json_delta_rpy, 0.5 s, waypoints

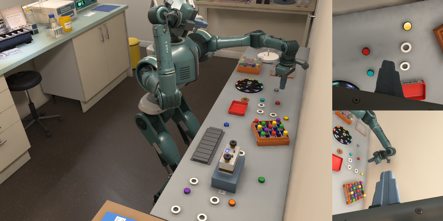R 310 -195 539, 35 87 -35, 39 20 90, 0. L 542 194 149, -1 1 -100, -17 -99 0, 0. Base. Camera 898 -1206 915, -52 66 -55, 80 59 -5

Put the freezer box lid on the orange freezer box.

{"right": {"position": {"x": 51.5, "y": 72.7, "z": -68.8}, "rotation": {"roll": -16.6, "pitch": 26.7, "yaw": -22.4}}, "left": {"position": {"x": 0.0, "y": -0.1, "z": 0.1}}}
